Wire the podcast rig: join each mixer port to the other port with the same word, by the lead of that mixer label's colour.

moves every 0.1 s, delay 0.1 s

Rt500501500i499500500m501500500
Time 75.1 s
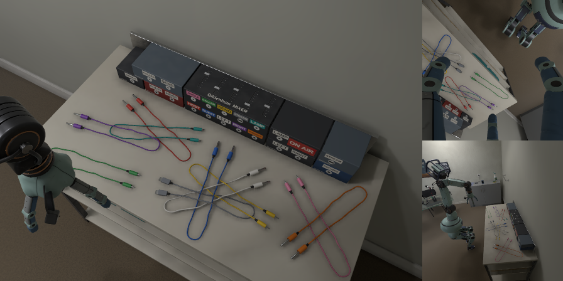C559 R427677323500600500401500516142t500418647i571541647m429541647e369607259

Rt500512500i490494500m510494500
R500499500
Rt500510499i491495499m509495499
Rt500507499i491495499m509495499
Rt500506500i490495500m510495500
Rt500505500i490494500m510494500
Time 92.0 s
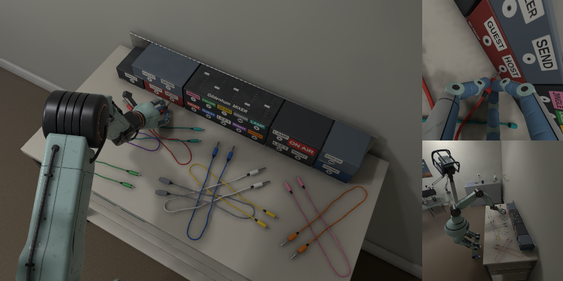C559 R460756437539559571590459484006t500487646i505503642m488509647e438645349

R504499507501500500500
R504501507503501499500
R503503507504501498500
R501504504503500498500
R501505501502500499500
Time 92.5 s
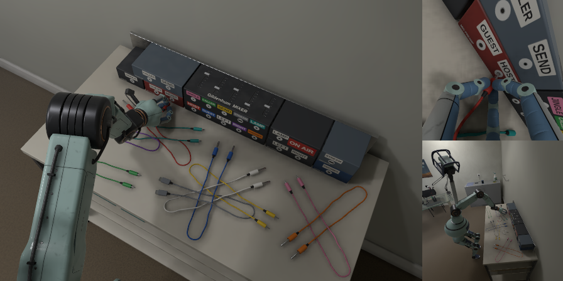C559 R462756440541555573589458482008t500487646i506504644m487509647e438647350

hold
Ri499499499m505494496
Rt500506497i498498498m507493495
Rt500507497i497497498m508492495
R500501501500500499500t500505497i497498498m506494496
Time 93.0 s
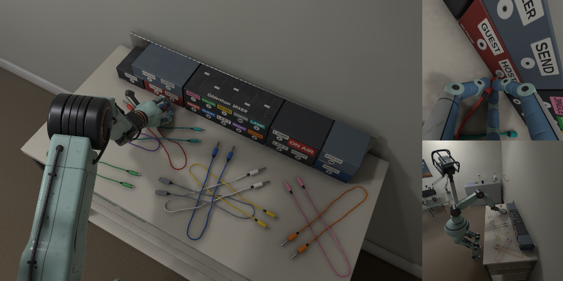C559 R462757440541554573589458481007t500487645i506504643m488509646e438649350

R500503500502500498500t500502499i499500499m502498499
R500504499505499498500t500499500i501501500m499501500
R500505498506499497500t500498500i502501500m498500500
R499505498505499497500
R499504499503499498500m499499500
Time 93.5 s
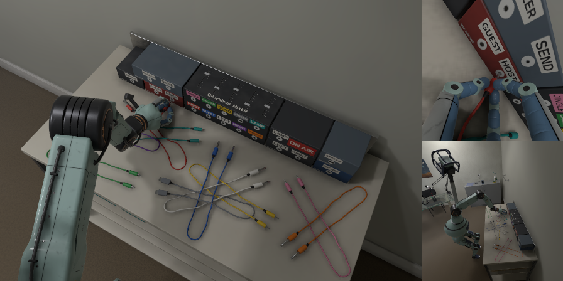C559 R462758440542547577587456479011t500485645i508505644m487510646e438651351

Ri499499500
hold
Rt500502501i505502503m503496500
hold
R500501500t500498501i503502502m499499500
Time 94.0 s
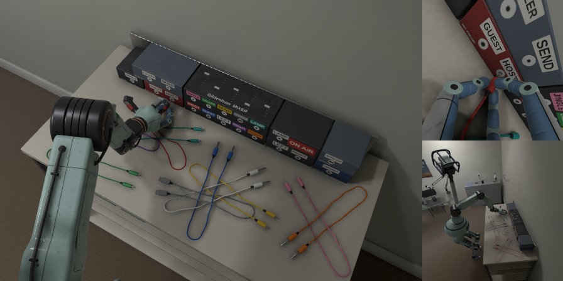C559 R462758440542545578587456479013t500485646i511506645m487509647e438653352

Rt500509495i485492491m512492492
Rt500518489i474485481m522487483
Ri477487483m523486483
Rt500519488i474485480m525484480
R500501500t500522486i471484476m528483477
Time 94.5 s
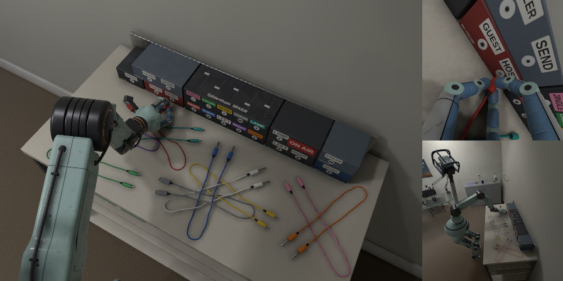C559 R462758440542545579587456479009t500487645i511506645m490507645e438653352

R500500500t500524484i468482473m530481474
R500499500t500527481i465481468m533479469
R501499501
R502500503i466481469
R504501507t500526482
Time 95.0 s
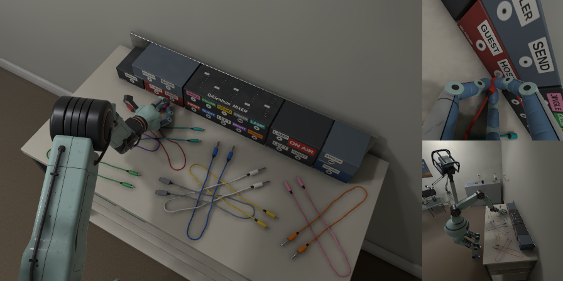C559 R462757440542545579587455479008t500488644i510505644m490507645e438652351

R506502510
R508502513
R509502516i468482470
R509501516
R508501515
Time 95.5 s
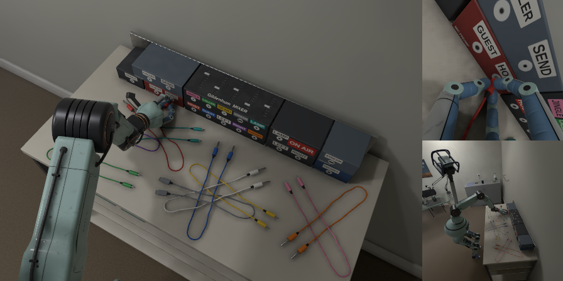C559 R464757443542545579587455479008t500487645i509505644m489506645e439654352

R506501511
R504501508
hold
hold
R502501504
R500501500
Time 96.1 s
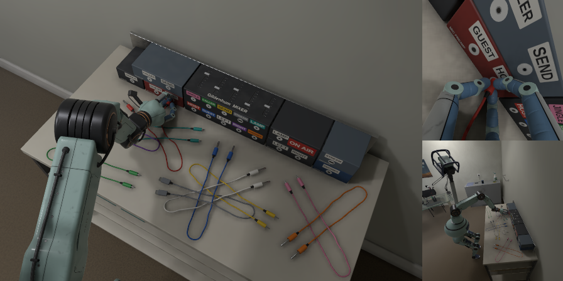C559 R465757445542545579587455479008t500487645i509505643m488506645e439655352

R500500499
R500500499t500521487i474485479m527484479
Rt500508496i490495494m510494494
Rt500499500i501500500m499500500
Rt500497500i502502500m497501500
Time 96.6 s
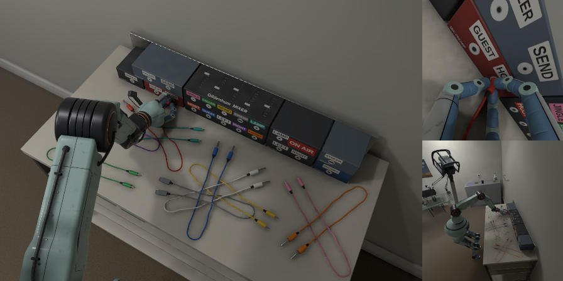C559 R465757444542545579587455479009t500486645i510505644m488507645e439654352

Ri502502500
hold
hold
R499500500
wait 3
R499496497
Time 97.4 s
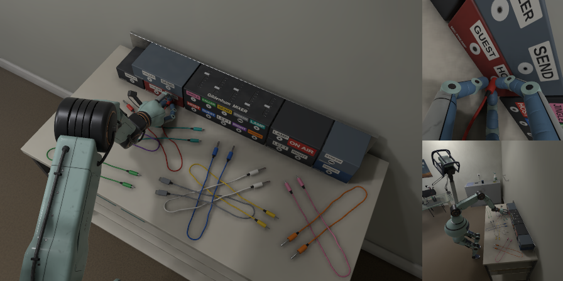C559 R465757444542545578587456479015t500484645i512507644m486508645e439654352

R498491494
R498485488t500501500
R501483481499499500500i500499500m501500500
R509486471498498501500i502501500m500501500
R519491463498497502500t500498501i503502501m498501501
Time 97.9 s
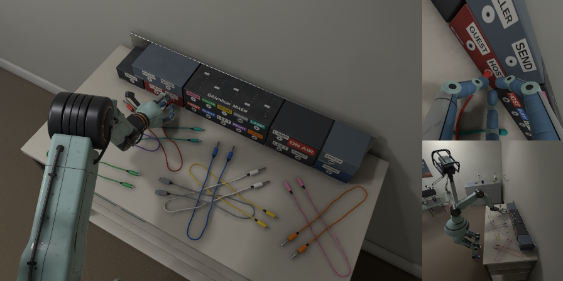C559 R465751437541546579587456480014t500484645i512506644m486508645e440647349

R526495457498496502500t500497501i504503502m497502501
R528497454497496501500t500497501
R529498453497496501500t500498501i502502501
R529499454497496502500t500498501i502501501
R530499454497496502500
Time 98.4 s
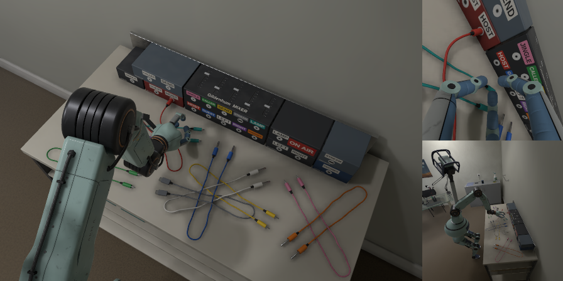C559 R479749414534551579590457489022t500481646i516509646m483510646e452635341

R530498453497496501500
R529498454497496501500
R528499457497496501500
R525502468497496501500
R521505481498497501500
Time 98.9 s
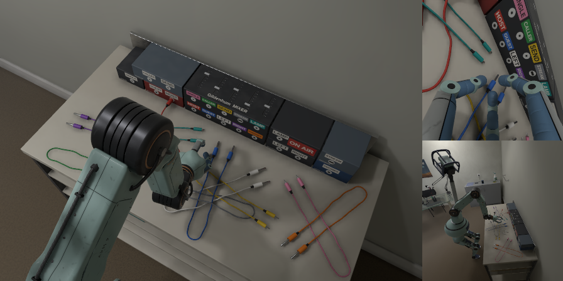C559 R495748389527556578591459498023t500480647i517510647m483510646e469628330

R514507494
R507507502499500500500
hold
R500501502
hold
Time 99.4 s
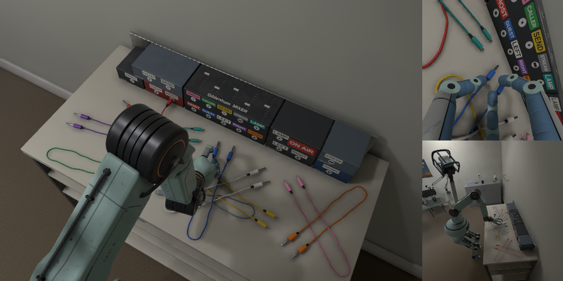C559 R500751387525557578591459501023t500480647i517510647m483510646e475630328

R500500500
R501500501
R503502505
R505506510
R508510516
R510513520
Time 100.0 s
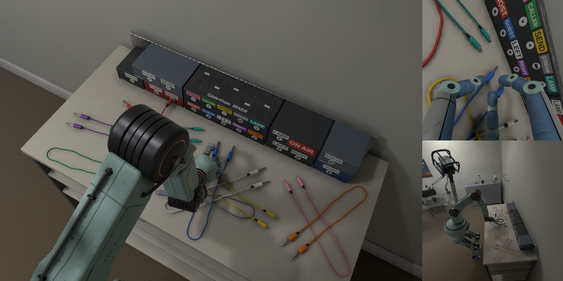C559 R502752391525558578591459501023t500480647i517510647m483510646e475631329

R508515516
R505514509
R502510503
R500507501t500505500i495497500m504498501
R500505500m508496501
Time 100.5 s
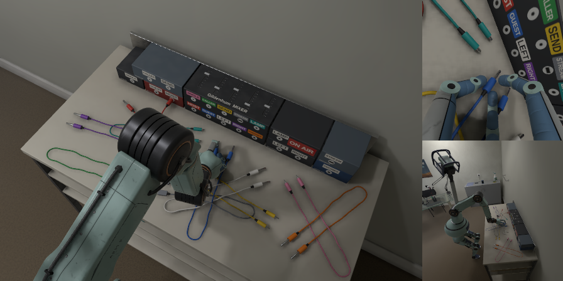C559 R505759397525557578591459501023t500481646i517510647m483510646e477639332

R501506500t500504500m504498500
Rt500499501i495497500m499499500
Rt500501500i496498498m503495497
Rt500501499i495497497m505493496
Rt500502499i496498497m506493496
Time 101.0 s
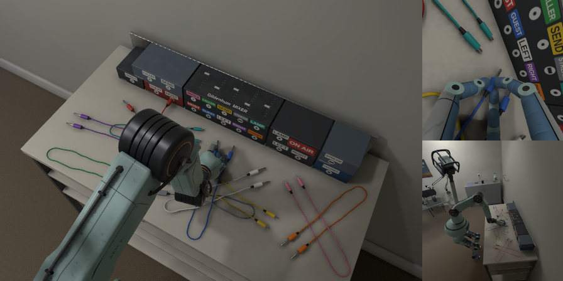C559 R505760397525557578591459501010t500487645i510506646m488510647e477640333

R500502499m506493497
R500499499
R500495498
R500490498t500502500m504494498
R499486496i501501500m503495498
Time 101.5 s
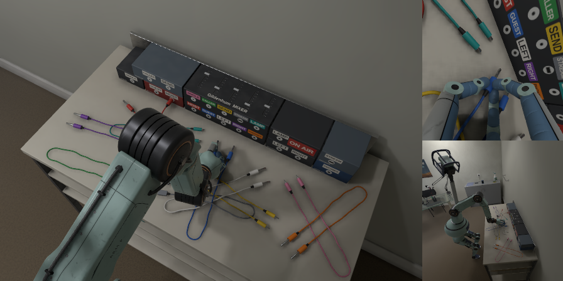C559 R505758396525557578591459501008t500486646i507504644m489509647e477639332

R498485494i501501501m502495498
R498486495t500504498
R498490496
R500495498
R500499499
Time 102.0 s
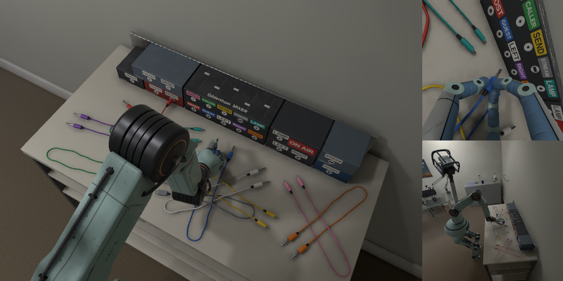C559 R504752394525557578591459501009t500485646i508505645m489509647e475632329

hold
hold
R493499504500498500500t500505498i499499499m503494497
R485498510500497500500i498499499m504493497
R474498518500495500500
R463499524500493500500
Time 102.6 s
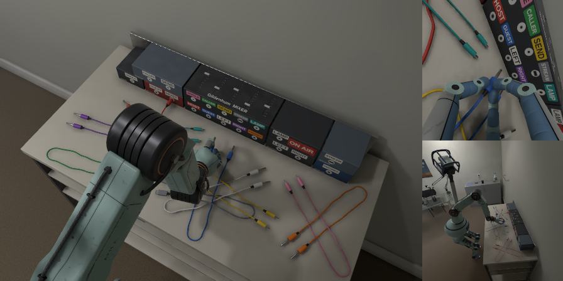C559 R501751396523558578591459503009t500486646i507504644m488508646e474632330

R456499528500492500500
R454498530500492500500
R454498530500492500500
R454499530500491500500
R454499530500491500500
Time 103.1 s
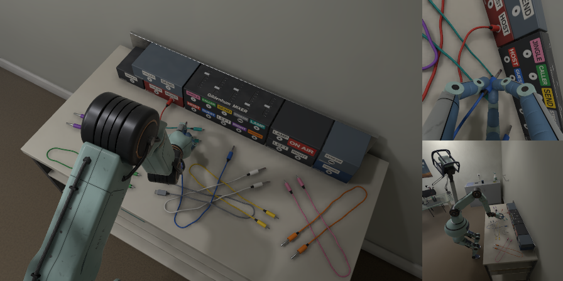C559 R477751410512558581590459516008t500486646i506504644m488508646e461632336

R453499531500491500500
R454498531500491500500
R455498530500492501500
R456499529500493501500
R460500527500494500500
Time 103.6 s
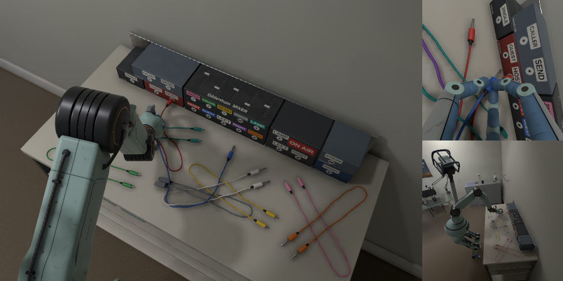C559 R451750426499558582586459530008t500486646i506504644m488508647e449634342

R471500522500500500500
R483501517501507500500
R494503511501513500500
R503504507500517500500
R507504506500519500500t500506497i499499499m504492497
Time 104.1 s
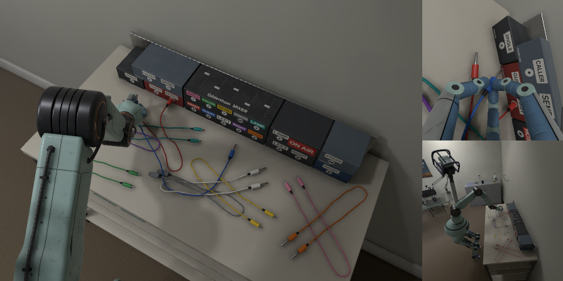C559 R438751437504557582588459525008t500486646i506504644m488508647e438638346

R507505506500520500500t500507496i498498498m505491496
R508505506500520499500t501508496i496498498m507491496
R509506507500519499500t501509496i496497497m509490494
R509507508500516500500i495497497m511489493
R509507508499513500500t500510495i495497497m512488492
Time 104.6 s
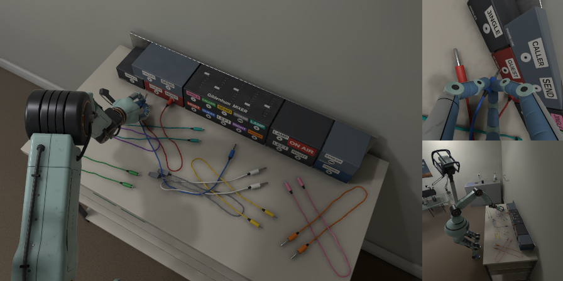C559 R442753441532557575591459493006t500487645i504503642m488508647e430644349

R507505507500508500500t500507497i499500500m508490495
R504503505500504500500
hold
R501500501m508490494
hold
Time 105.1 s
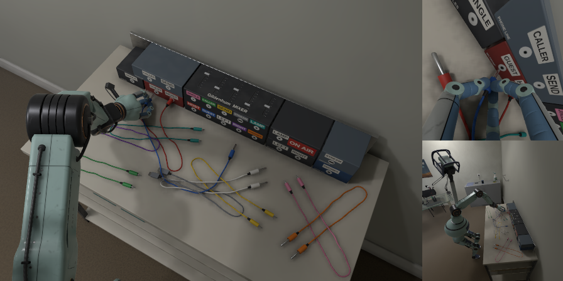C559 R446755444541558570589460481005t500487646i504502642m488508647e428649351

hold
R502499501
R503499503
R504499505
R504500506501501499500
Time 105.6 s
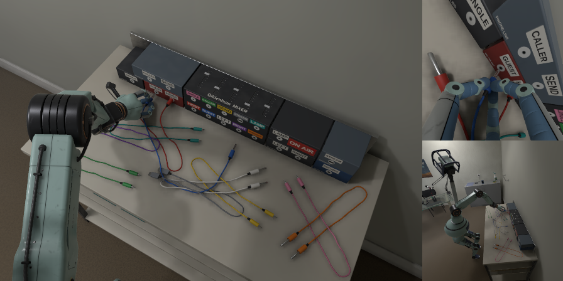C559 R447755445541558570589459481005t500487646i504502642m488508647e429649351

R503502507503502498500
R502504507504503498500
R501504504503502498500
R500504501502501499500
Rt500508496i498498499m510490493
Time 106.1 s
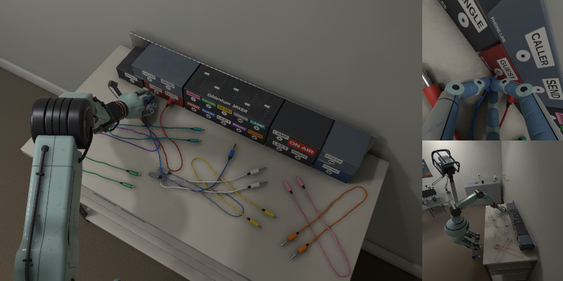C559 R448756448545554571588458476006t500487646i504503643m488508647e428653352

Rt500509495i497497498m511489492
R501502501t500510495i496496497m512488491
Rm512488492
hold
hold
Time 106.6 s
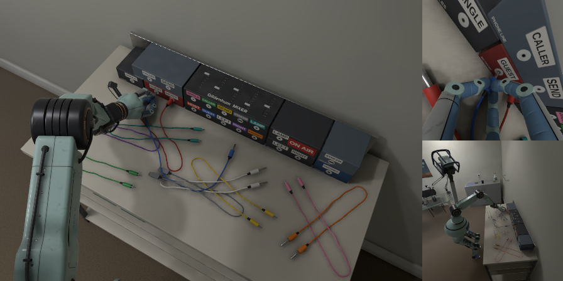C559 R448757448546553572587458475005t500487646i504503642m488508647e428654352

R501503500501498499500t500508496i497497498m509491494
R500505499503496497500t500503499i499499499m503497498
R500506498505495496500t500499500i501500500m499500500
R500507498505495497500t500498500i502501500m498500500
Ri501500500
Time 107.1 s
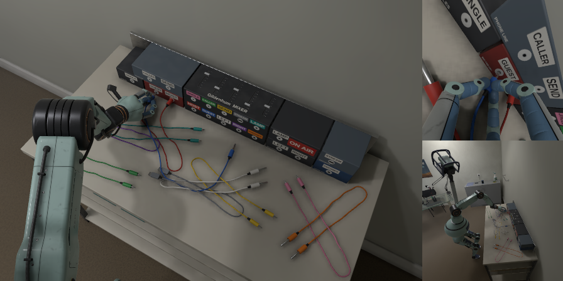C559 R448757447544548576587456477007t500486646i505503642m488509647e428656353

Rt500511495i492495496m515489491
Rt500523487i478487484m529481477
Rt500530480i469482471m537477465
Ri469482470
R500503500i470482472m531476468
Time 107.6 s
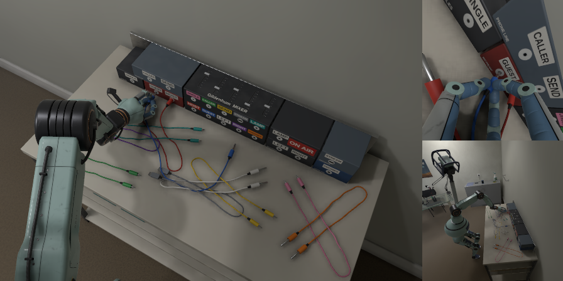C559 R448757447543545578587456478004t500488645i506504643m494510645e428656353

Rt500524482i473486476m524478473
R502503500t500521486i476490482m518481481
R502501500t500494503i508509507m492496506
R503501502
R504502504m494495504
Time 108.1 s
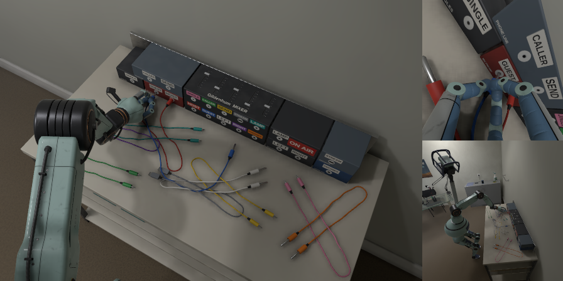C559 R447757447543545578587456478000t500490644i505499641m501508642e428656353

R505503507t500499500i501505502m496493501
R506503510t500514493i481492489m510486490
R507502512t500526484i468483475m523478476
R507502512t500531479i464481466m530474465
R507502510500500500500i470488472m526476469
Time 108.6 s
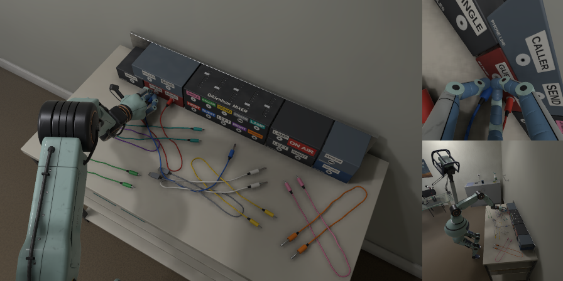C559 R449757451543545578587456478001t500489645i505498642m503508642e429658353

R506502506m523477471
Rt500495502i501508505m491495505
Rt500498501i502508504m491496504
Rt500511494i487500494m506487493
Rt500504500i498506503m494495503
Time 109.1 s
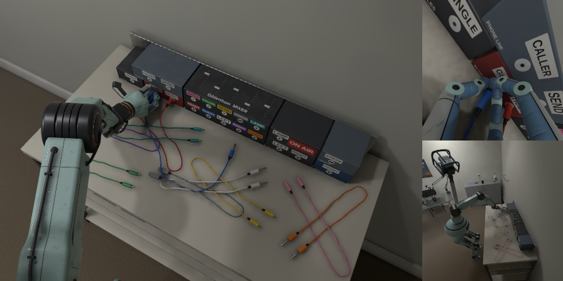C559 R451757454543545578587455478003t500486646i507496643m502507643e430660354

Rt500503501
Rt500503501
Rt500495500i510510502m483505503
Rt500492499i512511501m477508502
Rt500493499i510510501m475508502
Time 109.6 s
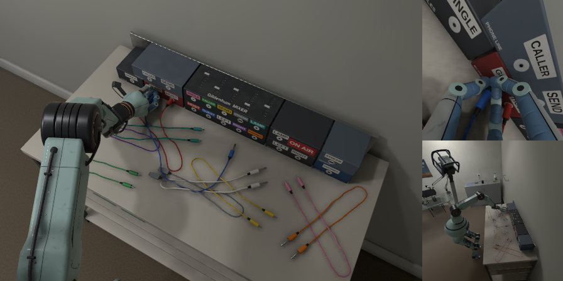C559 R451757454543545579587455478004t500487648i509498645m500507644e430659354

Ri510510503m485502501
Ri510511504m498498500
Ri511512505m503497500
R501499501i511513505m505498500
R499499497499500501500i512514506
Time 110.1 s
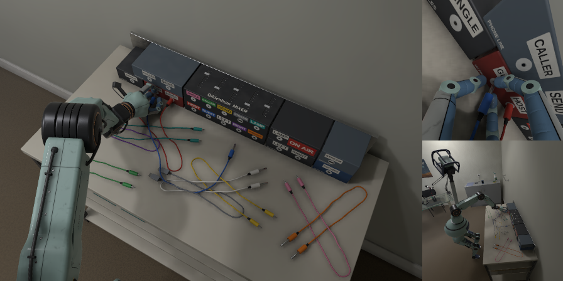C559 R451758453543545578587455479022t500480647i513504643m479511646e430660354

R497499493498500501500i513514506
R495499490497500501500
R493499488497500502500
R492500487497500502500i501499501
R493500488497500502500i494493498
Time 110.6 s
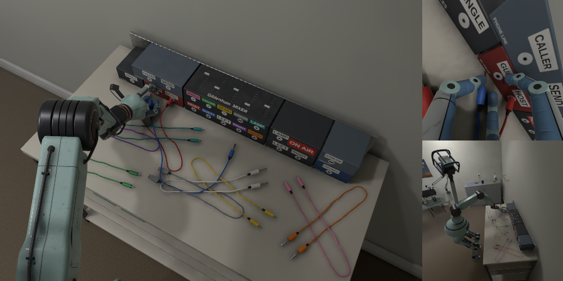C559 R449757449542549577588456480032t500480647i525519649m482510646e430656353

R494502490497500502500i493492498
R496503493i494494498
hold
hold
hold
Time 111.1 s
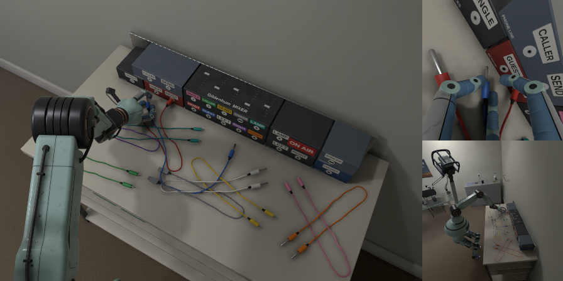C559 R446758444540553575589458482025t500480647i518511647m483511646e429652352

Rt500505500i495497500m504497500
hold
Rt500501500i495497500m504497500
R500501500t500498500i495497500m505496500
Ri495497500
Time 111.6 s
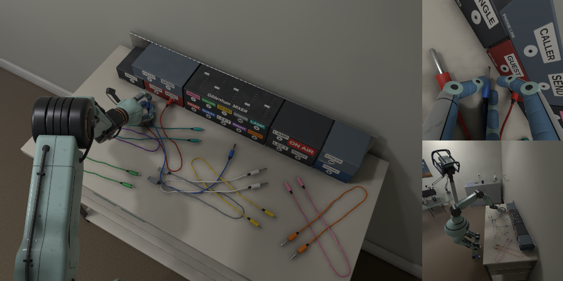C559 R446758444540553575589458482017t500483647i514508647m485510647e429652352

Ri495497499m505496499
Ri494497499m506496499
Ri495497499m505496499
Ri496497500m505496500
Ri497498500m505496499
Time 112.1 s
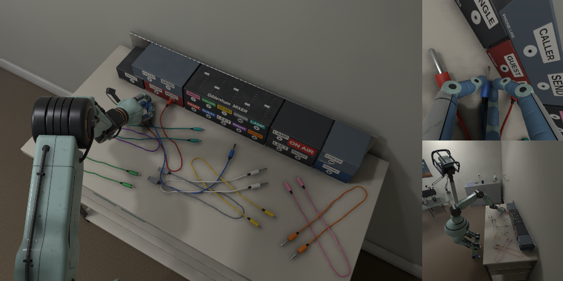C559 R446758444540553575589458482009t500481647i506504647m491506647e429652352

Rt500507497i494497496m507495495
Ri493497495m507495494
Rt500508498i492497496m508495495
Ri493498497
hold
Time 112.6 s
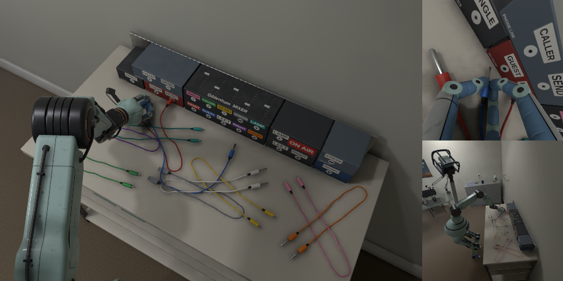C559 R446758444540553575589458482003t500485646i504500645m493505646e429652352

hold
Rt500504498i493498497m508493495
Rt500505498i492498496m509492495
Rt500506497i491497495m510492494
Rt500507497i490497494m512491493
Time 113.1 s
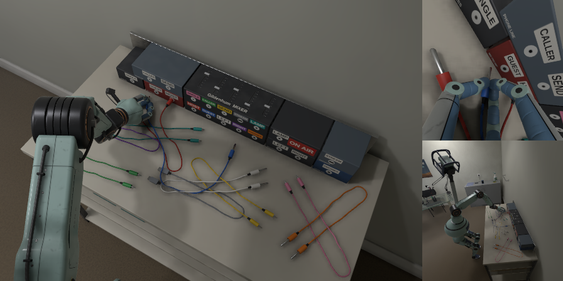C559 R446758444540552575589458482001t500487646i503499645m494506647e429653352

Ri489497494m512491492
Rt500507496
Rt500505498i495500497m506494495
R500500500t500501500i504505500m498499498
Rt500499501i508508502m494501500
Ri508507502
Rm495500500
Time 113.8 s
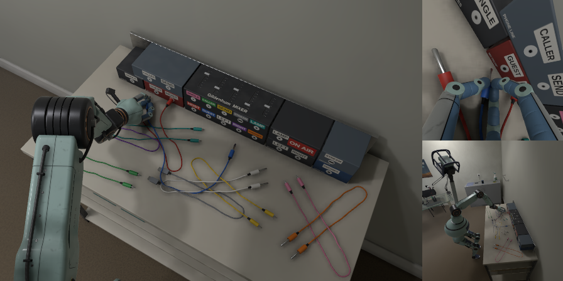C559 R446758444540553575589458482006t500487646i508504646m492507646e429653352

R500500500m495500500
R500498500i501501500m495499501
R498494501499500500500m495499501
R495486502498500501500
R491478504496501502500t500504500i496498500m503498500
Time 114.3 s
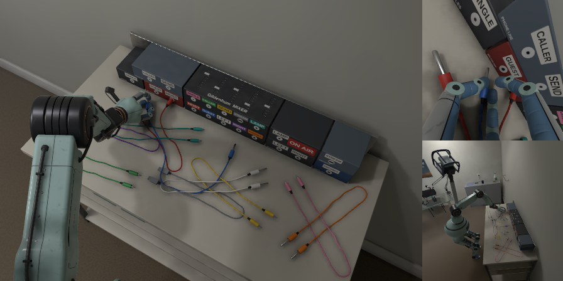C559 R446756444540553574589458482013t500486647i512507647m486507647e428651352

R485474508491501505500m505498500
R481479512487500507500t500504500m505498500
R480495515486500508500t500506497i492496496m508496496
R482512515488500507500t500501500i499500500m502500500
R491523512492500505500
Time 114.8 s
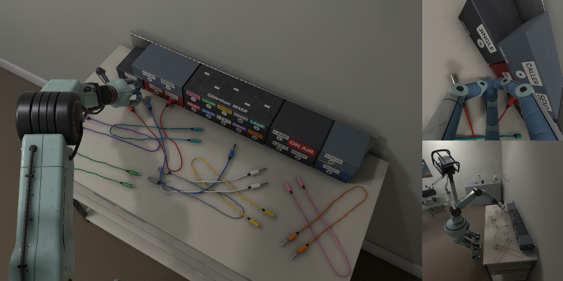C559 R436749450534570562593464489000t500492646i506504646m492504646e426644349

R499527508
R502524504i501500500
R500517499
R495508494
R491504488m500499500
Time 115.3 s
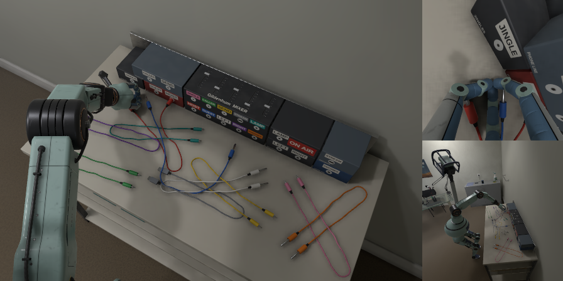C559 R435760452532574559594466491002t500492646i508505647m492506647e425655353

R488503484t500497501
R487503482
R486502481t500496502
R488499483t500496502
R493490490t500496502m498498500
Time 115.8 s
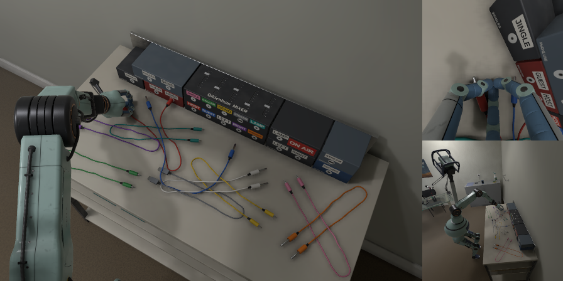C559 R429760444532574559594466491002t500492646i508505647m493506647e422650351

R498480498m498498500
R500475500t500501500m499500500
R501477501m500501500
R500487501
R500496500
